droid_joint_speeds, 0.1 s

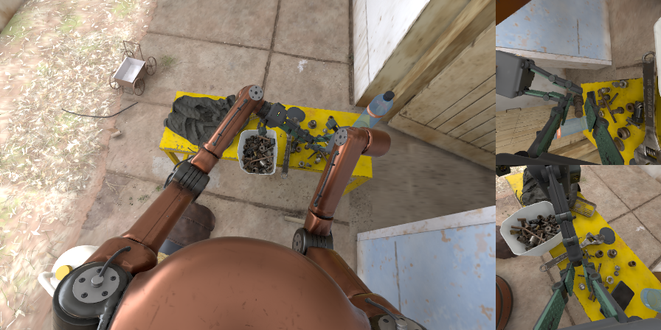R joints 42 -6 16 111 13 -111 113, 687 -186 613, 37 37 -85, 91 -35 24, 20. L joints 63 7 -15 61 82 -84 6, 703 -144 618, -22 -87 -43, 30 36 -88, 31. Torso joints 158. Camera 249 8 1421, 36 5 -93, 15 -99 0

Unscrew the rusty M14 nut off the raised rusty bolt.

[0.00, 0.00, 0.00, 0.00, 0.00, 0.00, 0.00, 1.00, 0.02, 0.03, -0.06, -0.03, 0.07, 0.02, -2.17, 0.77, 0.000]
